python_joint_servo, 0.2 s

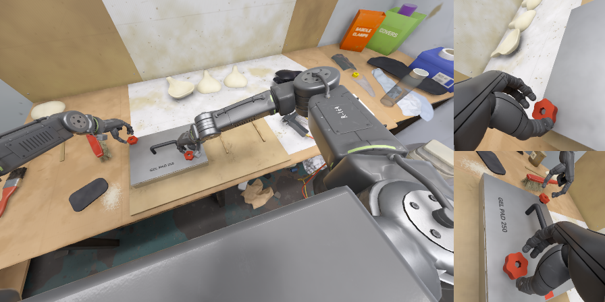R joints 83 27 -110 106 51 -40 46, 472 25 115, -1 0 -100, 62 79 0, 35, tips 7 16 104, 21 63 106, 4 64 105, -9 36 47, -18 35 43. L joints 83 46 -106 69 106 -34 -23, 633 271 115, -1 2 -100, -80 59 2, 34, tips 25 -16 104, 21 -64 106, 4 -61 105, -9 -36 47, -18 -35 43. Torso joints 732. Camera 121 -20 636, 50 -16 -85, -31 -95 0
right.servo_j([1.456, 0.470, -1.911, 1.841, 0.884, -0.701, 0.804])
right.gripper.move(0.035)
right.move_thumb(0.007, 0.016, 0.104)
right.move_index(0.021, 0.063, 0.106)
right.move_middle(0.004, 0.064, 0.105)
right.move_ring(-0.009, 0.036, 0.047)
right.move_little(-0.018, 0.035, 0.043)
left.servo_j([1.442, 0.808, -1.852, 1.205, 1.855, -0.587, -0.396])
left.gripper.move(0.034)
left.move_thumb(0.025, -0.016, 0.104)
left.move_index(0.021, -0.064, 0.106)
left.move_middle(0.004, -0.061, 0.105)
left.move_ring(-0.009, -0.036, 0.047)
left.move_little(-0.018, -0.035, 0.043)
torso.move(0.732)

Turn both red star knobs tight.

right.servo_j([1.560, 0.590, -1.894, 2.023, 0.954, -0.765, 0.805])
right.gripper.move(0.050)
right.move_thumb(0.010, 0.007, 0.104)
right.move_index(0.021, 0.072, 0.106)
right.move_middle(0.005, 0.074, 0.105)
right.move_ring(-0.009, 0.034, 0.052)
right.move_little(-0.018, 0.033, 0.047)
left.servo_j([1.565, 0.955, -1.881, 1.397, 1.809, -0.653, -0.320])
left.gripper.move(0.048)
left.move_thumb(0.018, -0.007, 0.105)
left.move_index(0.020, -0.072, 0.106)
left.move_middle(0.004, -0.070, 0.105)
left.move_ring(-0.009, -0.034, 0.052)
left.move_little(-0.018, -0.033, 0.047)
